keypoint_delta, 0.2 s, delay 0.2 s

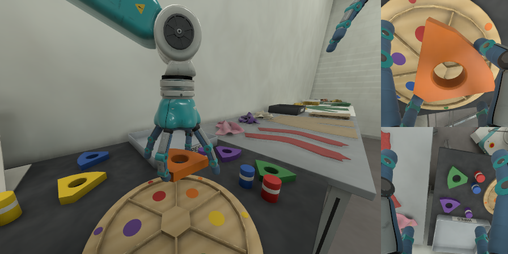R 361 -108 290, 0 100 0, -100 0 -7, 126, tips 0 -73 123, 72 0 123, 0 72 123, -72 0 123. L -25 137 231, -2 100 0, 35 1 94, 84, tips 0 51 123, 75 0 122, 0 -46 123, -76 0 122. Base. Camera 241, 0 27 96, 100 0 0

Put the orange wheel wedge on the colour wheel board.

R499500500t500500500i500500500 L522542510497500486502500515t500479497i500500500m500528494r500500500 B500500500
